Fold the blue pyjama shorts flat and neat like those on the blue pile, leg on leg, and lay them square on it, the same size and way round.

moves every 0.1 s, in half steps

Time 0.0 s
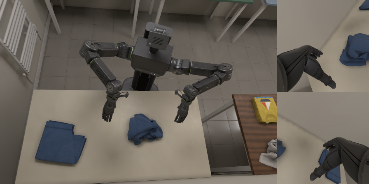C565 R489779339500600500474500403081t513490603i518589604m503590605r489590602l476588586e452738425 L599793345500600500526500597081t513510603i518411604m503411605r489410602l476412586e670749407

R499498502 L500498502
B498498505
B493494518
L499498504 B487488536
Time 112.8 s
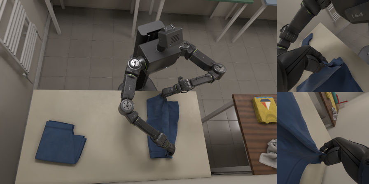C565 R591836290499593463600500497000t514540602i522549605m504548605r490544603l477545592e511785352 L584809388500600500599500510000t510457601i519454606m504450608r489457604l477459591e673772421

hold
hold
hold
hold
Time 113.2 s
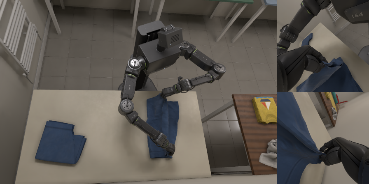C565 R591836290499593463600500497000t514540602i522549605m504548605r490544603l477545592e511785352 L584809388500600500599500510000t510457601i519454606m504450608r489457604l477459591e673772421

hold
R503500503499500502500 L513504503499500504500
R505502503499500506500 L528510504498500509500
R509502502498500509500 L544518502499500515500
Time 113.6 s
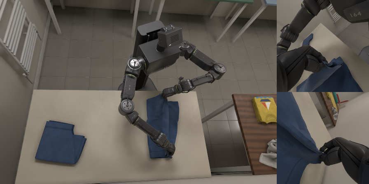C565 R591837290498593463600501497000t514540602i522549605m504548605r490544603l477545592e512785352 L585810388498600499599502510000t510457601i519454606m504450608r489457604l477459591e674773423

R511504502499498513500 L552522502498500517500
R513506501497498513500 L558528502498500519500
R513508501497498515500 L562532501497500521500
R513510501496498515500 L564538501497500523500m500515492
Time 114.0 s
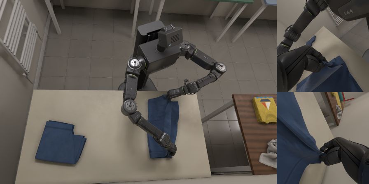C565 R593838290491592462600509498000t514540602i522549605m504548605r490544603l477545592e516784352 L595815388486599498598514510000t510457601i519454606m504450608r489457604l477459591e682782431

R512512499496498517500 L564542501497500523500
R513514501496498517500 L564546501498500525500
R512514499498500517500 L562552499498500525500
R513516501498498517500 L557556498498500525500e519554559
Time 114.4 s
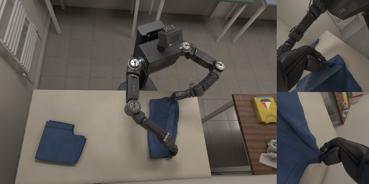C565 R595841289482590460598519498000t514540602i522549605m504548605r490544603l477545592e522784351 L605823387471596497595529510000t509457601i518454606m500450607r489458603l477459591e687793443

R510518500498498517500 L553560499497498523500
R510520500496498517500 L549562498497498521500
R508520500496498515500 L545564499498500519500
R509520502495498514500 L539564499498500517500
